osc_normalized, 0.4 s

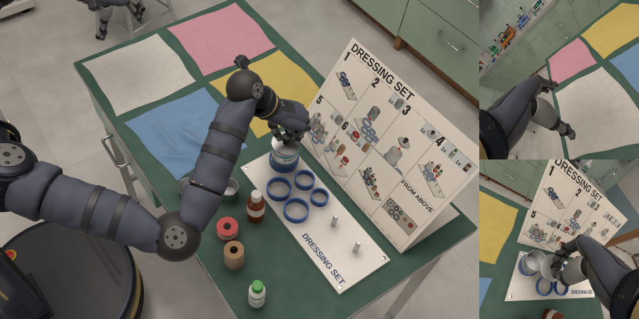R 623 -388 979, 0 0 -100, 91 -41 0, 13, tips 15 31 124, 24 58 124, 6 61 125, -10 43 56, -22 42 51. L 512 173 977, 0 0 -100, -100 0 0, 96, tips 15 12 123, 21 -106 124, 4 -106 125, -13 -107 122, -28 -104 102. Base. Camera 99 -890 1895, 35 46 -82, 79 -61 0

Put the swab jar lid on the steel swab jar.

[0.139, 0.125, -0.141, 0.001, -0.002, 0.094, 1.00, 0.000, 0.000, 0.000, 0.000, 0.000, 0.000, 0.000, 0.000, 0.000, 0.000, 0.000, 0.000, 0.000, 0.000, 0.000, 0.000, 0.000, 0.000, 0.000, 0.000, 0.000, -1.00, 0.000, 0.000, 0.000, 0.000, 0.000, 0.000, 0.000, 0.000, 0.000, 0.000, 0.000, 0.000, 0.000, 0.000, 0.000, 0.000, 0.000, 0.000]
